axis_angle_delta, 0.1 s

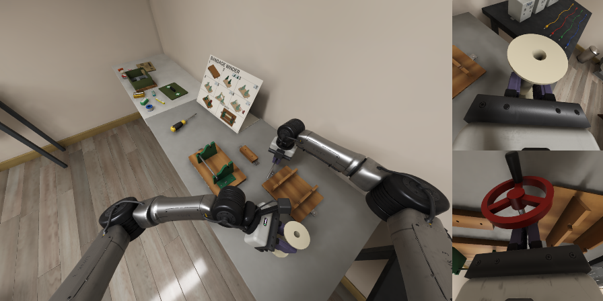R 619 -238 65, -5 4 -100, -55 -83 0, 7. L 284 -156 195, -40 -84 -37, -91 39 11, 23. Base. Head -1 52. Camera 235 -1 632, 61 -1 -79, -1 -100 0

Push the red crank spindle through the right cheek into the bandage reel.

right position: -0.5 0.4 3.2; rotation: 0.07 -0.07 1.00 7.5; gripper: 0.0
left position: 3.0 1.5 -0.2; rotation: 0.64 0.63 0.44 12.6; gripper: 1.8
head: 0.1 0.0
